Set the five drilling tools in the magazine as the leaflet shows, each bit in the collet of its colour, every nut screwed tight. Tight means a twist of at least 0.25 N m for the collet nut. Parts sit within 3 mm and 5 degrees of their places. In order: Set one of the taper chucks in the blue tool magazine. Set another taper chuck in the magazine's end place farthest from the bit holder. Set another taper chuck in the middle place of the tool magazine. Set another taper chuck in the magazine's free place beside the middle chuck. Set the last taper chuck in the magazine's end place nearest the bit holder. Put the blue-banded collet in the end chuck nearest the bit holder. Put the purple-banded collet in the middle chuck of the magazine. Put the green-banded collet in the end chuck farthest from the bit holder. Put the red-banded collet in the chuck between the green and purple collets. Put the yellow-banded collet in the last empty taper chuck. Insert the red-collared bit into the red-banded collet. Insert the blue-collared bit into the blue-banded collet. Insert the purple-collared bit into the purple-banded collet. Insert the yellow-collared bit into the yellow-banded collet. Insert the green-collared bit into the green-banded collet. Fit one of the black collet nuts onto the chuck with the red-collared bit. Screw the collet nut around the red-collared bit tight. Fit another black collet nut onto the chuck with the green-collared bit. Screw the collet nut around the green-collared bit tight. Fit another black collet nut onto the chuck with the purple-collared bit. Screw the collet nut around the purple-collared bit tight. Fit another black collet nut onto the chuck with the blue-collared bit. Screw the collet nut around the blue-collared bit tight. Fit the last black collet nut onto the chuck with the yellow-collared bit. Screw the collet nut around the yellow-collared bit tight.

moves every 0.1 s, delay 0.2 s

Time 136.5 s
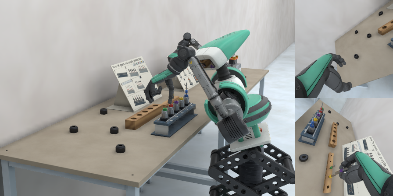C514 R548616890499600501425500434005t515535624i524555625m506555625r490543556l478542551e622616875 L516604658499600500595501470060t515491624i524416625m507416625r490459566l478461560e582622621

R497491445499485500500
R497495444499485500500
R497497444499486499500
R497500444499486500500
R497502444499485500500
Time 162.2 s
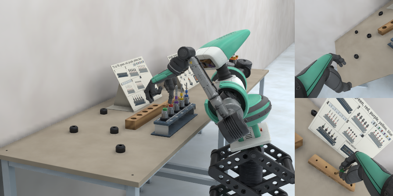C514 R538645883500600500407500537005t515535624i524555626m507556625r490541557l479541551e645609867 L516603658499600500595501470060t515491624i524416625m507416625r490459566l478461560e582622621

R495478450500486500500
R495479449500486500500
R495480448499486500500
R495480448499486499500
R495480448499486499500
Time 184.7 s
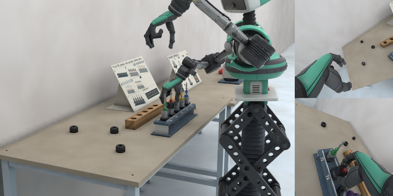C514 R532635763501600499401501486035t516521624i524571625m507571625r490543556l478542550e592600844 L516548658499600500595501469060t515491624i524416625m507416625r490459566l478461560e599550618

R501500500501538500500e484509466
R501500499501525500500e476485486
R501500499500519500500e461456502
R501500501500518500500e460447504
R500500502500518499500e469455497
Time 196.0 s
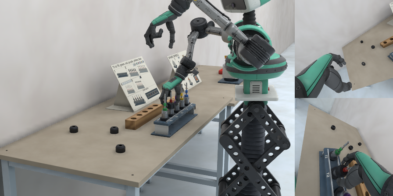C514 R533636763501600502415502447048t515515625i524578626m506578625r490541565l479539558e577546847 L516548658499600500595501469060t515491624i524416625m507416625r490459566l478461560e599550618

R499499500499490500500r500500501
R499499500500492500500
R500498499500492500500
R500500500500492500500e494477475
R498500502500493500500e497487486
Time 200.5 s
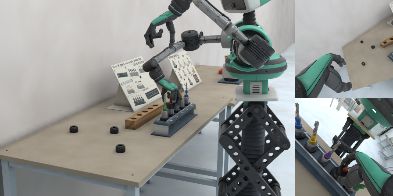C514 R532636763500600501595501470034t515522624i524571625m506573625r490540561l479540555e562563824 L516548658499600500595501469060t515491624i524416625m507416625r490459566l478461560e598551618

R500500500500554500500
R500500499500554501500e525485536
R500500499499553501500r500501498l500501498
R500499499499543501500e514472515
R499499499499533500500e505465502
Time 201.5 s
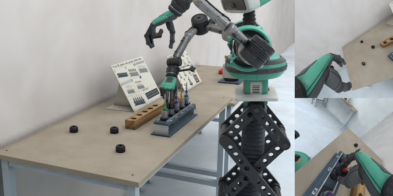C514 R533636763501600501467501406034t516522624i525570625m507573625r490542556l478542551e576540845 L516548658499600500595501469060t515491624i524416625m507416625r490459566l478461560e598551618

R500499499500515499500
R500499500500516500500e507531521
R500499500500516500500e508534520 Le500500500
R500500500500518500500e507533516
R500500500501530500500
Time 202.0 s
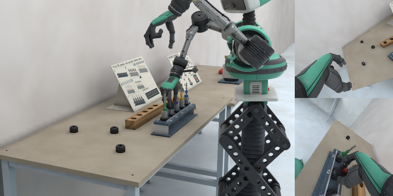C514 R533636763501600500439501421034t515522624i525570625m506572625r490543556l478542551e577541846 L516548658499600500595501469060t515491624i524416625m507416625r490459566l478461560e598551618

R499500500501545500500
R499500500500553501500
R499500500500555501500e477523473
R499500500501555500500
R499500501501555500500e473514457
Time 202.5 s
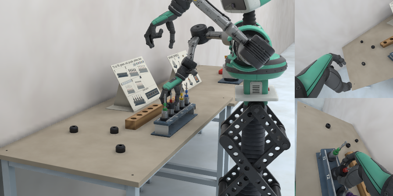C514 R532636763501600500403501477034t515522624i525570626m506572625r490543556l478542551e576558847 L516548658499600500595501469060t515491624i524416625m507416625r490459566l478461560e598551618

R499500501501555500500
R500500501501555499500e481512457
R500500501501555499500e484508459
R500500501502552499500e487501462
R500500500501534499500
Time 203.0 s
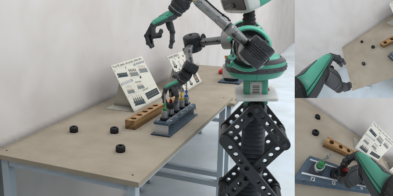C514 R532636763500600498423501563034t515522624i525570626m506572625r490543556l478542551e564567828 L516548658499600500595501469060t515491624i524416625m507416625r490459566l478461560e598551618

R500499500501513499500
Rt505526493
hold
R500499501500500500500
hold
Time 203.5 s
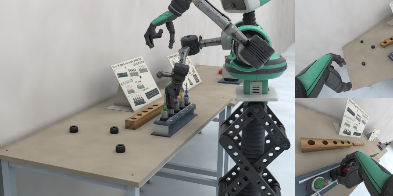C514 R532636763500600500473500596034t515522624i525570626m506572625r490543556l478542551e560568817 L516548658499600500595501469060t515491624i524416625m507416625r490459566l478461560e598551618

Rt502516497i498492498m500493498
Rt500503500i500499500m500499500
R500500500500497500500t500499500i500501500m500501500
R500500500500489500500t500499500i500502500m500502500e500492504
R500500500500477500500t500499500i500502500m500502500
R500500500500463500500t500498500i500503500m500503500
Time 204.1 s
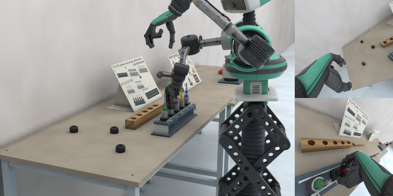C514 R532636763500600500471500596037t516520625i525571626m506573625r490543556l478542551e561568818 L516548658499600500595501469060t515491624i524416625m507416625r490459566l478461560e598551618

R501499500500452500500t500495500i500507500m500505500r500499502l500499502e508478527
R502499500500448500500t499496499i500506500m500503500r500499503l500499503
R502499500499447500500i499503500r500498507l501497504e517477537
R501499500499447500500t499500500l501499505
R501499500500447500500e524482537
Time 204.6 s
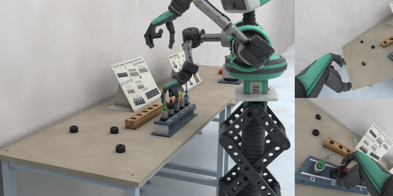C514 R532636763500600500416500554048t516515625i524578626m506578625r490542557l478541552e564559829 L516548658499600500595501469060t515491624i524416625m507416625r490459566l478461560e598551618

R501499500500447500500t500501500r500500502l500500503e525482533
R501499500499446499500t500501500r500500502e523479526
R502500501499446499500r500500502l500500502e516470512
R501499501498454500500r500500502
R499498500498471500500l501500501
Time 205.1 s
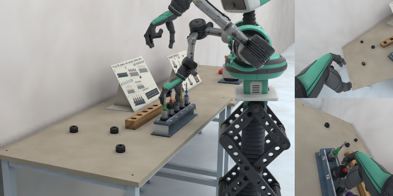C514 R533636763501600501408501460048t515515624i524578626m506578625r490540564l478539558e575548846 L516548658499600500595501469060t515491624i524416625m507416625r490459566l478461560e598551618

R498499499498485500500
R499499499499491500500
R500500500500492500500
R500500501500491500500
R498499501500492500500e496479479
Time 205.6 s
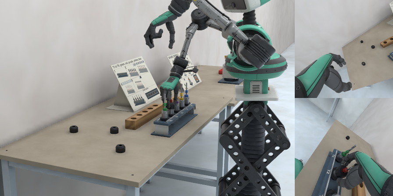C514 R533636763500600500440500420047t515515624i524578626m506578625r490540566l479539559e576535842 L516548658499600500595501469060t515491624i524416625m507416625r490459566l478461560e599550618

R497499501500493501500e500500499
R500500500500492500500e503520517
R502500500500491499500
R502500501500490499500
R501500501500491500500
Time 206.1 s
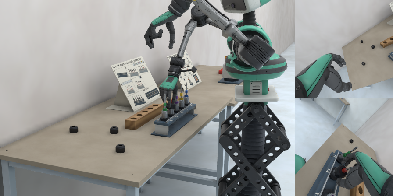C514 R532636763500600500453500412047t515516624i524578626m506578625r490540566l479539559e575532839 L516548658499600500595501469060t515491624i524416625m507416625r490459566l478461560e598551618

R500500500500487500500
R500500499500476500500e505549517
R500501501500466500500e503555511
R500501503500459500500
R500500502500452500500
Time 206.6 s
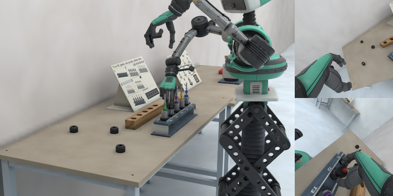C514 R533636762501600501478501403047t515516624i524578626m506578625r490540566l479539559e577549849 L516548658499600500595501469060t515491624i524416625m507416625r490459566l478461560e598551618

R500501500500448500500e477516471
R499500499500447500500
R499500499500447500500e474505458
R499499500501447500500
R500499500501446501500e480498456
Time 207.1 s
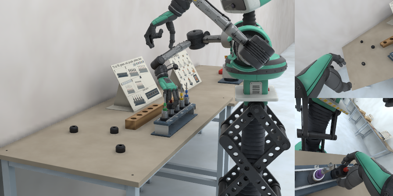C514 R533636764500600500560500420047t515516624i524578626m506578625r490540566l479539559e569564839 L516549658499600500595501469060t515491624i524416625m507416625r490459566l478461560e598551618

R500500500501446501500
R499500500502447501500e487491460
R498500500502447501500e490486463
R498499500502446501500
R499500500502446501500e496487477
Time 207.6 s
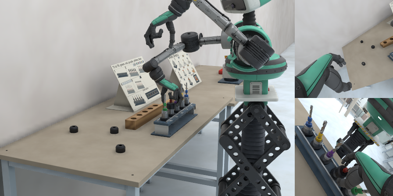C514 R533636763500600498600500496047t515516624i524578626m506578625r490540566l479539559e560564818 L516548658499600500595501469060t515491624i524416625m507416625r490459566l478461560e598551618

R499500500501458501500
R499499501501479501500
hold
R499500501
hold
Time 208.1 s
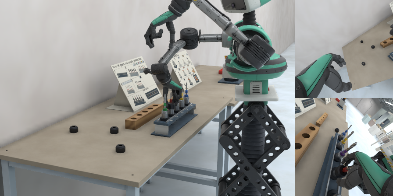C514 R532636763501600499567500574047t515516624i524578626m506578625r490540566l479539559e558559808 L516548658499600500595501469060t515491624i524416625m507416625r490459566l478461560e598551618

hold
R500500500t500503500i500497500m500497500
Rt500505500i500494500m500495500
R500500500500501500500m500495500
Rt500504500i500494500m500495500
Rt500504500i500494500m500499500
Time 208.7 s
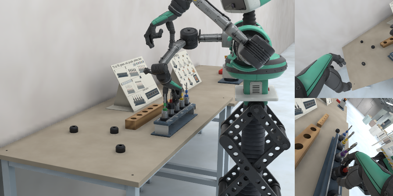C514 R532636763500600500567500574045t515517624i524576626m506577625r490540566l479539559e558558808 L516548658499600500595501469060t515491624i524416625m507416625r490459566l478461560e598551618

R500500500500505501500t500501500i500498500
R500500500500523501500t500510498i499495498m500495498r500500499l500500499
R500500500500543500500t502519495i499491497m500489496r500500497l500500497e502508512
R501500500500552500500t503526493i498487497m499486496
R501500500500554500500t503524493i498487497r500500497e506507527
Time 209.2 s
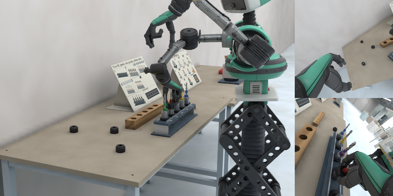C514 R532636763499600500577501563037t515520625i524571626m506574626r490540566l479539559e558560809 L516548658499600500595501469060t515491624i524416625m507416625r490459566l478461560e598551618

R501500500499554500500t503525493i498486497m499486496r500500497l501501498
R501500500499554500500l501501498e512503539
R500500500499555500500r500500497l501501498
R500500500500555500500t502525493r500501497l500500498e520498544
R500500500500554500500
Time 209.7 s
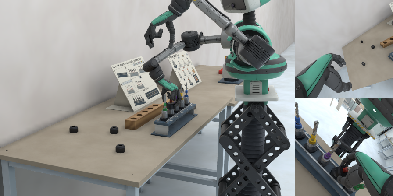C514 R532636763500600501598501480034t516522624i524571625m505572625r490540561l479540556e562563824 L516548658499600500595501469060t515491624i524416625m507416625r490459566l478461560e598551618

R500500500499554501500r500501497l500500498e525491541
R500500500499554501500
R499500500499552501500e521479526
R499500500500543500500r500501499l500501499
R499500500500533500500e506468504
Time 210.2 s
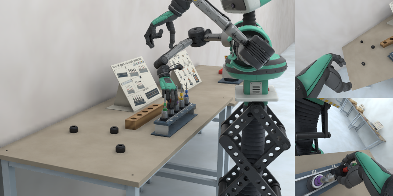C514 R533636763500600501525501403034t516522624i524570626m505572625r490541557l479540552e574560845 L516548658499600500595501469060t515491624i524416625m507416625r490459566l478461560e598551618

R499500499500527501500t501522495i498488497m501489497r500501499l500501499
R499499500500526501500t501520495m501490497r499501499e496456484
R499499500500523500500t501523494i498487497m500489497e494455477
R500500500500519499500t501526493m500488496e496473484
R501500499500517499500t501519495i498490497m500491497r500501500
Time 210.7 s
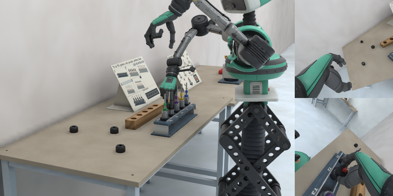C514 R533636763500600500462500407035t516521624i524570625m506572625r490542556l478541551e577542846 L516548658499600500595501469060t515491624i524416625m507416625r490459566l478461560e598551618

R500499500500517500500t501518496i498490498e507528520
R500500501500518500500t502519495
R499500501500518500500t503523494i498489497m500489496e508535518
R500500500501527500500t503519495i498490497m500490497
R500500501501542500500t503518496m500491497
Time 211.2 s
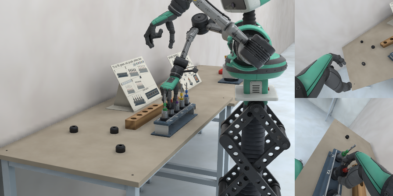C514 R533636763501600500434501425035t514521624i524570626m506572625r490543556l478542551e578544848 L516548658499600500595501469060t515491624i524416625m507416625r490459566l478461560e599550618

R499500501500552501500t503520495i498489497m500489497
R499500501500555501500t503523494i498487497m500488496
R499500500501555500500t502526493i498486497m500487496e473521464
R499500500501554500500e473516459
R499500500501554500500m500488496e476514457
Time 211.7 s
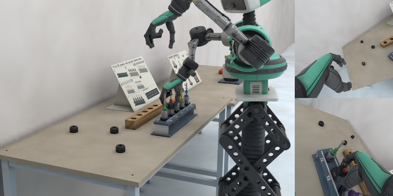C514 R532636763500600499400500491035t516521624i524570625m506572625r490543556l478542551e574561846 L516548658499600500595501469060t515491624i524416625m507416625r490459566l478461560e598551618

R500500501501555500500e480514457
R500500501501555499500e483510459
R500500501501554499500e487506463
R500500500501540500500e491500473
R500500500501519500500
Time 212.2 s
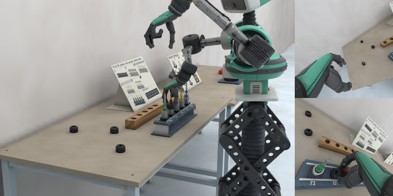C514 R532636763500600499440501580034t515521624i524569626m506572625r490543556l478542551e563569825 L516548658499600500595501469060t515491624i524416625m507416625r490459566l478461560e598551618

hold
Rt504522494i497489497m500490497
Rt504517496i498491498m500492498
Rt502509499i499496499m500496499
Rt499500500i501500500m500499500
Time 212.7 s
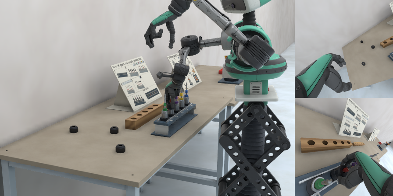C514 R532636763499600500473500596034t514521624i524570626m506572625r490543556l478542551e561569818 L516548658499600500595501469060t515491624i524416625m507416625r490459566l478461560e598551618

R500499500500494500500t499499500i500501500m500501500
R500500500500486500500t499499500i500501500m500502500
R500500500500473500500t499499500i500502500m500502500
R501500500500459500500t499497500i500503500m500503500e505479523
R501499500500450500500t500495500i500507500m500504500r500500503l500499501
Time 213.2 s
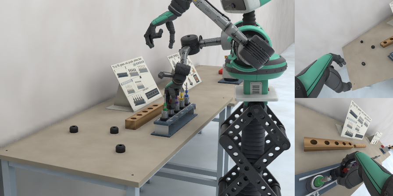C514 R532636763500600500463500593039t515519625i524571626m506574626r490543556l478542551e561568819 L516548658499600500595501469060t515491624i524416625m507416625r490459566l478461560e598551618

R501499500500447499500r500497506l501498505e514476536
R501499500499447499500t501499500i499503500r500499504l500499504
R501499500499447500500r500498505l500499503e523480540
R502499500499447500500r500499505l500500502e525481537
R501499500499447500500e525481532
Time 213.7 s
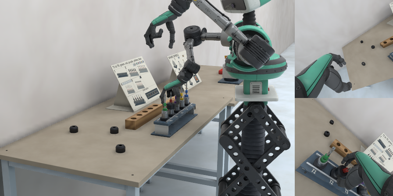C514 R532636763501600500405501531049t514514625i524578626m506578626r490541561l478540555e567557834 L516548658499600500595501469060t515491624i524416625m507416625r490459566l478461560e598551618

R501500501499447500500l501500502e521476523
R501500501499447500500r500500501
R499499500498459500500l500500502
R497496500498476500500l500500502
R499498500499487500500e496476485
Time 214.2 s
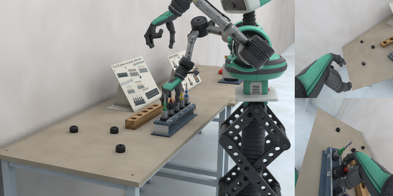C514 R533637763501600502422502437048t515515625i524578626m506578626r490540566l479539557e577545847 L516548658499600500595501469060t515491624i524416625m507416625r490459566l478461560e598551618

R500499500499491500500
R500500500500491500500
R499500500500491500500e494477476
R497499501500492501500e498494493
R498500501500492500500e503515515
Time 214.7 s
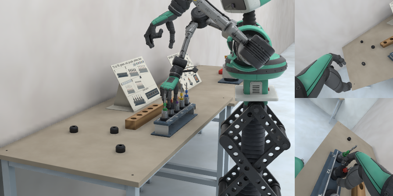C514 R533636763500600500445500417048t515515625i524578626m506578626r490540566l478539559e575532839 L516548658499600500595501469060t515491624i524416625m507416625r490459566l478461560e598551618

R502501500500491499500
R502500501500490499500
R501499501500490500500
R500500500500486500500e505534518 Le500500500
R500501499500475500500e506550518
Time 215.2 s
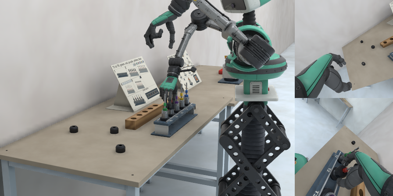C514 R533636763501600500459501409048t515515625i524578626m506578626r490540566l478539559e576538843 L516548658499600500595501469060t515491624i524416625m507416625r490459566l478461560e598551618

R500501501500466500500e503556510
R500500503500459500500
R500501502500453500500
R500500500500448500500
R499500499500447500500e474509463
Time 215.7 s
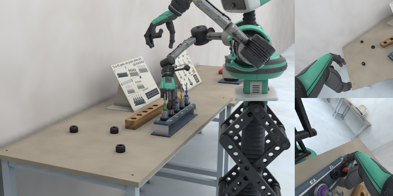C514 R533636763501600501508501400048t515515625i524578626m506578626r490540566l478539559e577560848 L516548658499600500595501469060t515491624i524416625m507416625r490459566l478461560e599550618

R499500499500447500500
R499499500501446500500e476500455
R499499500501446501500
R499499500501447501500e483495457
R499500500502447501500e486489459
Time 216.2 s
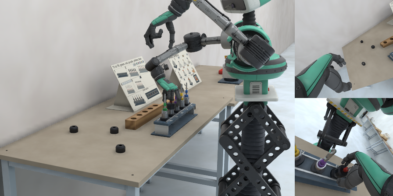C514 R533636763500600499587499450048t515515625i524578626m506578626r490540566l478539559e565566830 L516548658499600500595501469060t515491624i524416625m507416625r490459566l478461560e598551618

R499500500502446501500
R499500500501446501500e493487471
R499499500501447501500
R498499501502459502500
R499500501502479502500
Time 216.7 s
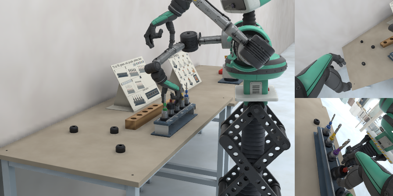C514 R532636763501600498590500544048t515515625i524578626m506578626r490540566l478539559e558562811 L516548658499600500595501469060t515491624i524416625m507416625r490459566l478461560e598551618

R499500501501494501500
R499499500
hold
Rt500505500i500494500m500494500
hold
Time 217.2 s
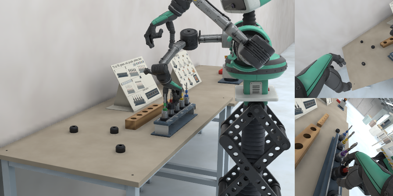C514 R532636763500600500567500574048t515515625i524578626m506578626r490540566l478539559e558560808 L516548658499600500595501469060t515491624i524416625m507416625r490459566l478461560e598551618

R499500500t500505500i500494500m500494500
R499500500500501500500t500505500i500494500m500499500
Ri500498500
Rt500504499i500496499m500496499
R500500500500513501500t501513497i499492498m500491497r500500498l501500498e500500502
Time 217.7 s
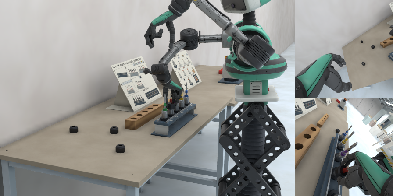C514 R532636763500600500567500574038t515520625i524572626m506574626r490540566l478539559e558560808 L516548658499600500595501469060t515491624i524416625m507416625r490459566l478461560e598551618

R500500500500534501500t502518495i499489497m500488496r500500497
R500500500500549500500t503520495i498489497l501500497e503509515
R500500500499554500500t503522494i498487497m499487496r500500497
R500500500499555500500t503524494i498486497m499486496r500500497l501500498e508507532
R500500500499555500500l500500498
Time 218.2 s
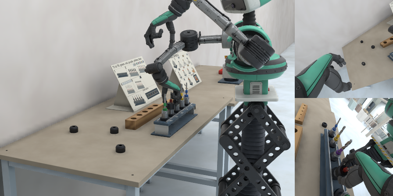C514 R532636763499600501592500539035t514522624i524571625m506573625r490540563l479540557e558562811 L516548658499600500595501469060t515491624i524416625m507416625r490459566l478461560e598551618

R500500500500555500500r500500497l500500498e514502541
R500500500499555500500t503524493l500500498
R500500500499555500500e522497545
R500500500499555501500r500501498l500501498
R499500500500555501500e526489539
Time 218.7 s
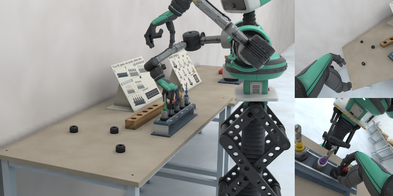C514 R532636763500600501582501443034t515522624i525571626m505572625r490540560l479540554e565564831 L516548658499600500595501469060t515491624i524416625m507416625r490459566l478461560e598551618

R499500500499555500500
R499500499499548501500i497486496r500501499l500501499e519478523
R499499499499537501500e509470509
R499499499499530501500
R499499499500527500500t501525493m501489496r499501499
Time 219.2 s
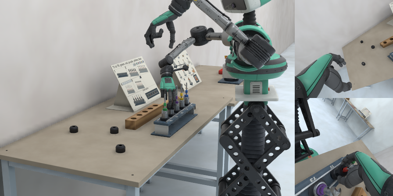C514 R533636763501600501499501400034t516522624i525571626m505572625r490541557l478541552e577557849 L516548658499600500595501469060t515491624i524416625m507416625r490459566l478461560e598551618

R499500500500525500500
R500499500500523500500e498475491
R501499499500522500500e503500504
R500500499500522500500e507524514 Le499502500
R499499500500522500500e508534516
